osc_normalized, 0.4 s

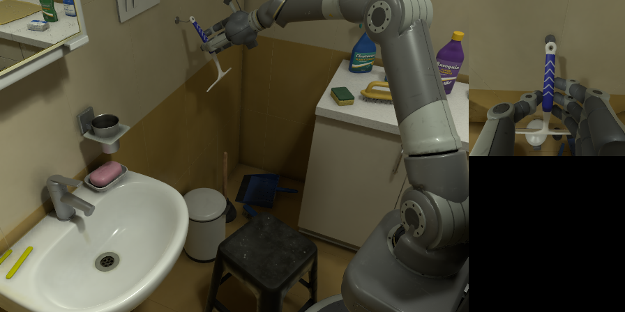R 863 -235 924, 82 20 -54, 24 -97 1, 15, tips 0 -18 175, 30 20 177, 0 20 178, -30 20 177. Camera 19 691 1455, 49 -62 -61, -77 -63 2

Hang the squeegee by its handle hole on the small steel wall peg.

[0.077, 0.014, -0.048, 0.027, -0.029, 0.001, 0.99, 0.000, 0.000, 0.000, 0.000, 0.000, 0.000, 0.000, 0.000, 0.000, 0.000, 0.000, 0.000]
